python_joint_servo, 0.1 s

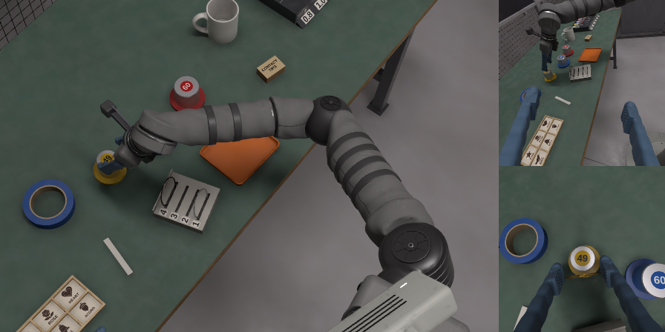R joints 65 42 -68 89 -153 86 18, 697 -259 908, 50 2 -87, 4 -100 0, 55. L joints 21 42 -1 143 -117 94 -63, 379 109 1105, 27 -84 -47, -92 -9 -37, 124. Camera 110 293 2447, 19 -40 -90, -86 -50 4
right.servo_j([1.141, 0.741, -1.178, 1.559, -2.664, 1.497, 0.306])
right.gripper.move(0.055)
left.servo_j([0.365, 0.741, -0.017, 2.494, -2.036, 1.640, -1.102])
left.gripper.move(0.124)

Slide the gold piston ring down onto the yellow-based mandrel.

right.servo_j([1.127, 0.717, -1.177, 1.507, -2.663, 1.461, 0.297])
right.gripper.move(0.053)
